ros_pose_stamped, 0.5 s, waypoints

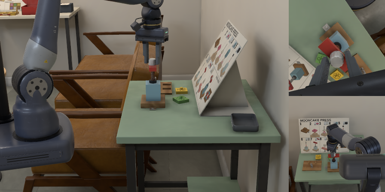R 487 104 168, 0 0 -100, -77 64 0, 35. Camera 94 -1392 566, 22 92 -33, 97 -24 -2
pose: {position: {x: 0.4872, y: 0.1036, z: 0.1681}, orientation: {x: 0.425, y: -0.905, z: 0.000, w: 0.002}}
gripper: {position: 0.0347}

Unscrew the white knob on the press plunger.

pose: {position: {x: 0.4870, y: 0.1032, z: 0.1681}, orientation: {x: 0.568, y: -0.823, z: -0.003, w: 0.001}}
gripper: {position: 0.0227}
